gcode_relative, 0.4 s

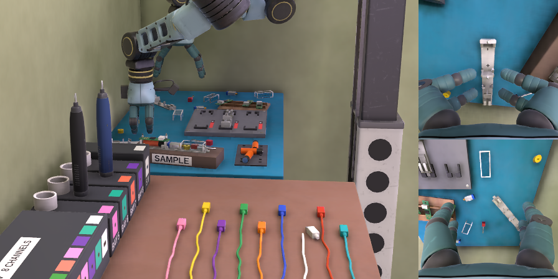R 423 -192 114, 0 0 -100, 100 0 0, 112, tips 19 -66 131, 19 66 131, -19 66 131, -19 -66 131. L 472 138 26, 0 -1 -100, -14 99 -1, 33, tips 19 25 109, 19 -25 109, -19 -25 109, -19 24 109. Base. Camera 160 1763 526, 9 -95 -30, -100 -9 0

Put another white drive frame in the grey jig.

T2 G91 G1 X-0.3 Y0.2 Z-3.3 A0.0 B0.0 C0.0 S32.9
